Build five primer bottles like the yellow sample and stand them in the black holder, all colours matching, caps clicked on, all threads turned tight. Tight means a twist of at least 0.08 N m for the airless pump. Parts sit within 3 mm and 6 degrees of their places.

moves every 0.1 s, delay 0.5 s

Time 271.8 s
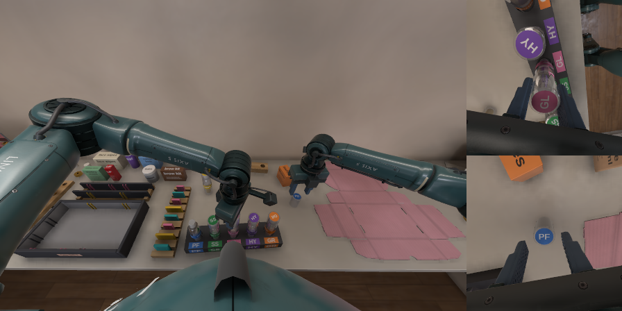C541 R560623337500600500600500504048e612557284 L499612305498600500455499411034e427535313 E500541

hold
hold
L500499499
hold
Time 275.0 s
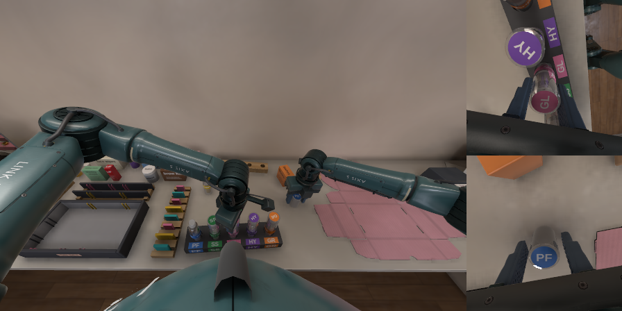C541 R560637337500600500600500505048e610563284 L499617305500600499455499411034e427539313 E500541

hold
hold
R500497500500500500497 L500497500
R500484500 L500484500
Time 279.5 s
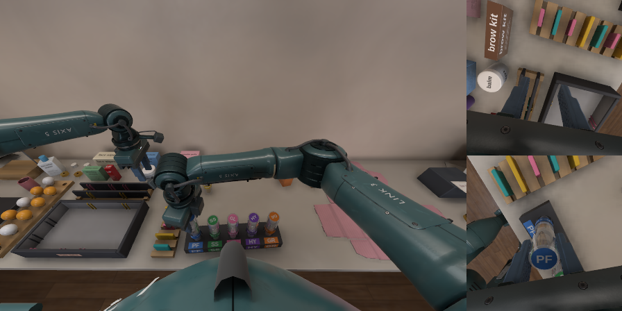C541 R468613305500600500521500598034e543558310 L423602345500600500503500400042e379533285 E500541

R500503501500500500490
R500505500
R500508500
R500509500
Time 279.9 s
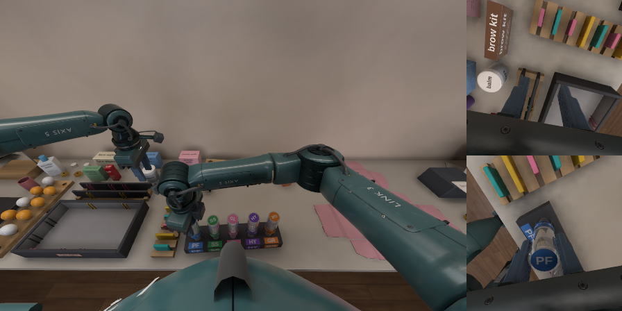C541 R468617304500600500521500598034e543559310 L423602344500600500503500400042e379533285 E500541

R500510500
R501511500
hold
R501510500
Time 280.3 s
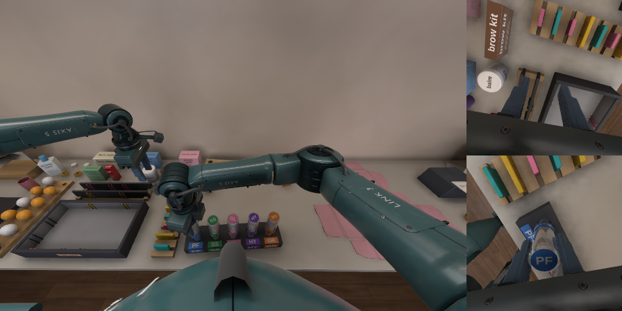C541 R468618305500600500521500598034e543559309 L423602344500600500503500400042e379533285 E500541

R501504500
R501497500
R501493500
R501491500
R500494500
hold
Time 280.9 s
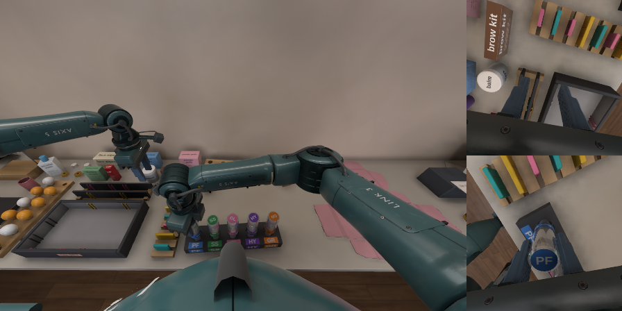C541 R468619305500600500521500598034e543559310 L423602345500600500503500400042e379533285 E500541

hold
hold
R500506500
R500511500500500500510
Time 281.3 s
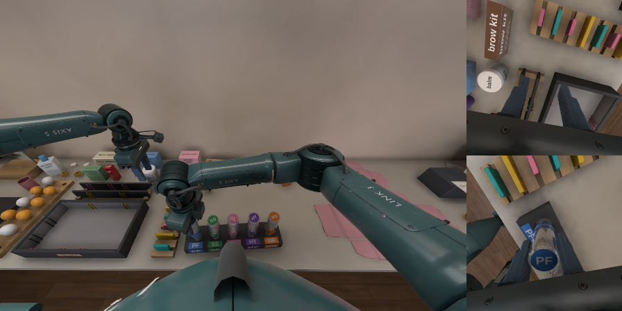C541 R468616304500600500521500598034e543558310 L423602344500600500503500400042e379533285 E500541

R500509500500500500508
hold
hold
R500498500
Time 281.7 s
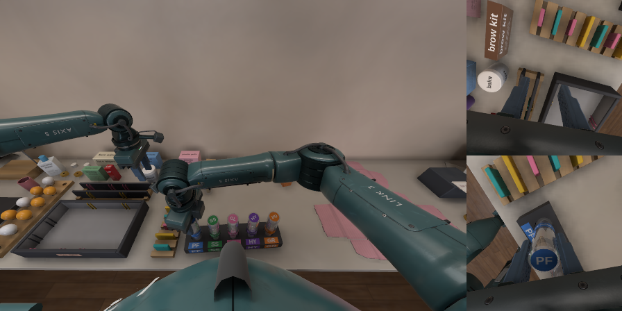C541 R468616305500600500521500598034e543558310 L423602344500600500503500400042e379533284 E500541

R500485500
R502471500
R509461500
R520460501
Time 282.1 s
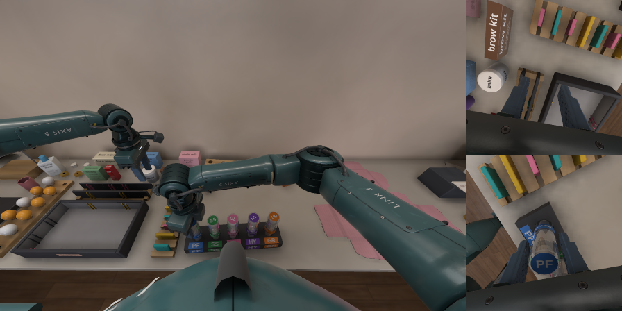C541 R468619305500600499521500598042e543559309 L423602344500600500503500400042e379533284 E500541

R535469503
R547482504500500500528
R553492505
R554497505
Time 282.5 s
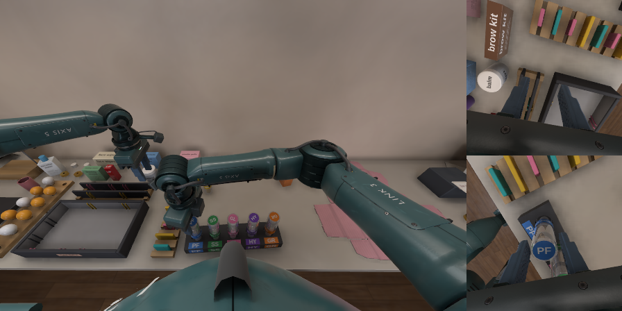C541 R469609305500600500521500598042e544554311 L423602344500600500503500400042e379533285 E500541

R554499505
R554500505499500499500
R555500504
R555500504
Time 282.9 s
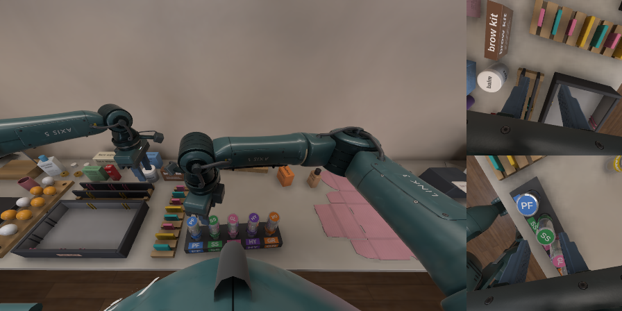C541 R487599306500600500521500598050e562550312 L423602344500600500503500400042e379533284 E500541

R555500505
R553500505
R553500505
R553500505
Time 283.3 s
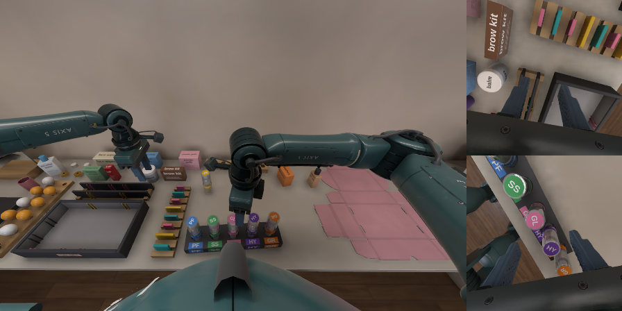C541 R507599307500600500521500598070e579549308 L423602344500600500503500400042e379533284 E500541

R545500504
R535500503
R519500502
hold
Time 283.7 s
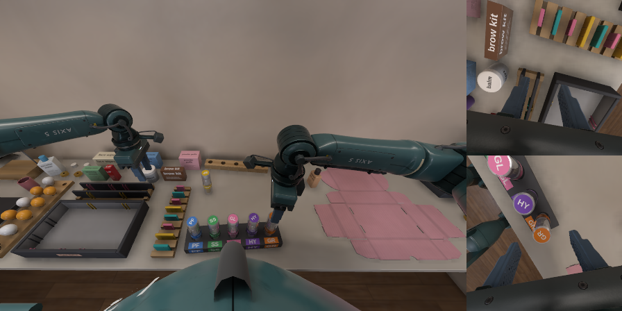C541 R530599309500600499521501598070e601548297 L423602344500600500503500400042e379533284 E500541

hold
R500501500
hold
hold
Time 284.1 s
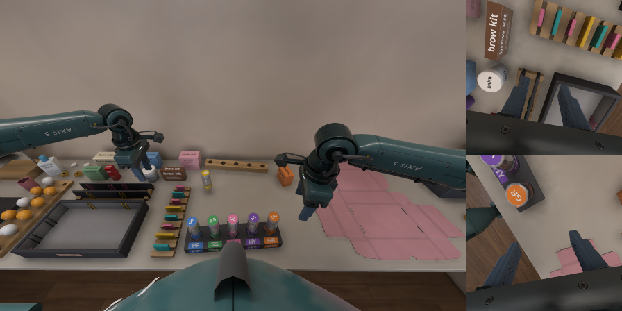C541 R548599310500600499521501598070e617547281 L423602344500600500503500400042e379533285 E500541

hold
hold
hold
hold
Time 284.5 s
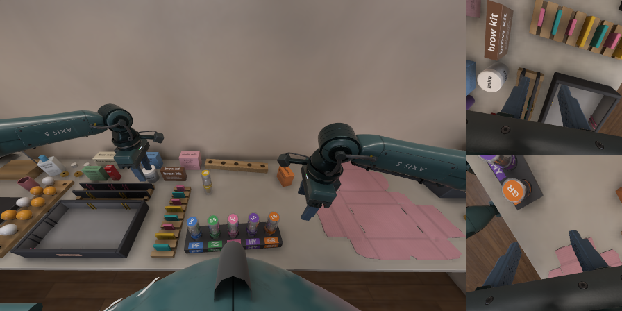C541 R548599310500600499521501598070e617547281 L423602344500600500503500400042e379533284 E500541

hold
hold
hold
hold
